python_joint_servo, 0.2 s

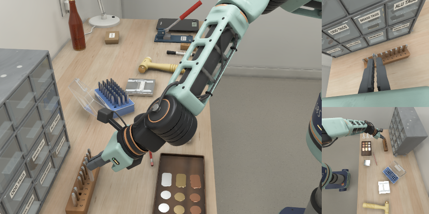R joints -9 71 42 71 -117 48 -69, 792 345 102, 79 -1 -61, -9 -99 -9, 5. Torso joints 223. Camera 588 807 597, 7 -82 -57, -100 -9 0
arm.servo_j([-0.154, 1.242, 0.735, 1.239, -2.044, 0.833, -1.203])
arm.gripper.move(0.005)
torso.move(0.223)

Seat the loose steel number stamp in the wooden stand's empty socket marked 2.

arm.servo_j([-0.203, 1.310, 0.672, 1.173, -2.248, 0.813, -1.168])
arm.gripper.move(0.000)
